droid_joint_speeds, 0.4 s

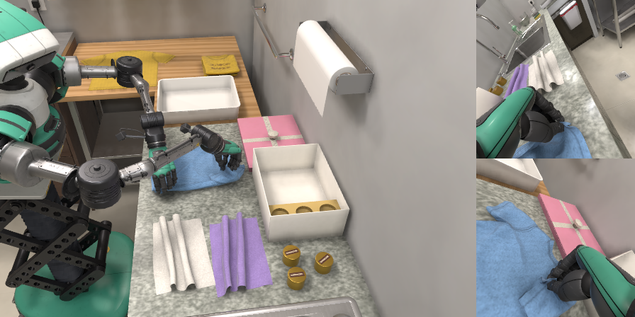R joints 93 31 -91 72 89 -48 -3, 646 -69 43, 0 1 -100, 73 69 1, 0, tips 15 40 125, 21 51 126, 4 47 125, -12 47 122, -28 49 109. L joints 88 19 -90 98 82 -49 -2, 426 -143 35, 0 -4 -100, -16 99 -4, 0, tips 15 -39 125, 22 -51 126, 4 -48 126, -12 -47 122, -27 -49 109. Torso joints 231. Base. Camera 546 -1044 890, 11 76 -64, 99 -14 0

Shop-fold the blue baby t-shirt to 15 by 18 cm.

[0.02, -0.08, 0.01, -0.05, -0.01, -0.03, 0.03, 1.00, 0.000, 0.000, 0.000, 0.000, 0.000, 0.000, 0.000, 0.000, 0.000, 0.000, 0.000, 0.000, 0.000, 0.000, 0.000, -0.12, 0.22, 0.07, 0.19, -0.02, 0.22, -0.08, 1.00, 0.000, 0.000, 0.000, 0.000, 0.000, 0.000, 0.000, 0.000, 0.000, 0.000, 0.000, 0.000, 0.000, 0.000, 0.000, 0.000, 0.000, 0.000, 0.000]
